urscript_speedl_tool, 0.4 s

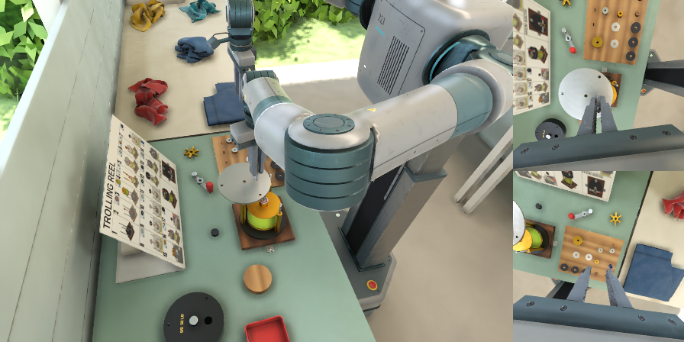R -32 608 884, 0 100 0, -33 0 94, 36. L 21 639 582, 0 100 0, 88 0 47, 9. Base. Camera 874, 2 74 67, 100 -3 0

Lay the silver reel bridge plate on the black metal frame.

speedl(in_tool([0.000, -0.001, 0.000, 0.00, 0.00, 0.00]), a=5) # right
rq_move(184) # right
speedl(in_tool([0.001, 0.001, 0.003, 0.01, -0.01, 0.00]), a=5) # left
rq_move(254) # left
set_base([0.000, 0.000, 0.000])
